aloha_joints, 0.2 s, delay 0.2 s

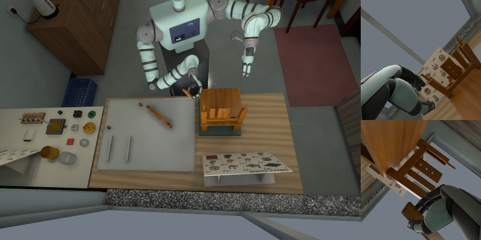R joints 46 20 -49 125 12 -129 25, 481 -104 1102, 63 -75 -21, 77 64 6, 21, tips 12 19 104, 17 53 105, 3 53 106. L joints 82 63 -40 107 102 -96 67, 527 158 1239, 17 -6 -98, -91 37 -18, 33, tips 13 -17 105, 17 -62 105, 4 -62 105. Torso joints 292. Base. Camera 979 -224 2007, -39 1 -92, 32 94 -12
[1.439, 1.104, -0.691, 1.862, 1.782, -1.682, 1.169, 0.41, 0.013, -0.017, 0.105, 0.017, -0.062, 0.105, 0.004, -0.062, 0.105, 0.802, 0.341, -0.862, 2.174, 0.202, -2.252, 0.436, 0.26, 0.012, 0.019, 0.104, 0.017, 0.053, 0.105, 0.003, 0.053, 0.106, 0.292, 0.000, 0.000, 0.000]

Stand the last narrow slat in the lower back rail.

[1.613, 0.835, -0.736, 1.599, 1.919, -1.704, 1.052, 0.41, 0.013, -0.017, 0.105, 0.017, -0.062, 0.105, 0.004, -0.062, 0.105, 1.047, 0.314, -1.084, 1.952, 0.191, -2.119, 0.335, 0.08, 0.014, 0.033, 0.101, 0.017, 0.045, 0.103, 0.003, 0.047, 0.103, 0.292, 0.000, 0.000, 0.000]
